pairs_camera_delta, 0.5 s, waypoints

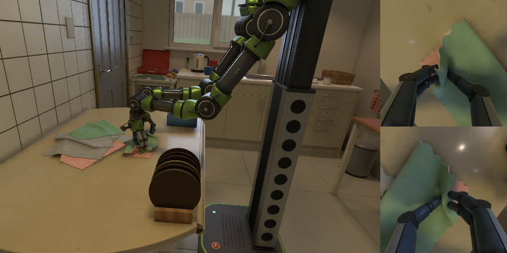R -237 39 1342, 22 79 57, 72 -53 45, 12, tips 0 -14 146, 12 16 146, -12 14 147. L -246 106 1167, 19 98 8, -64 6 77, 11, tips 0 14 146, 12 -13 147, -12 -16 147. Base. Camera 1342, 6 -93 -36

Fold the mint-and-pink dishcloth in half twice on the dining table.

R: position x=-3 y=+3 z=-2 rotation rx=-0.2 ry=-0.1 rz=+0.3 grip=-11 thumb thumb_x=+0 thumb_y=+11 thumb_z=+0 index index_x=+0 index_y=-9 index_z=+0 middle middle_x=+0 middle_y=-10 middle_z=+1 | L: position x=-2 y=+0 z=+3 rotation rx=+0.2 ry=+0.0 rz=+0.1 grip=-11 thumb thumb_x=+0 thumb_y=-11 thumb_z=-1 index index_x=+0 index_y=+12 index_z=+0 middle middle_x=+0 middle_y=+12 middle_z=-1 | base forward=-1 left=+0 turn_left=+0.0
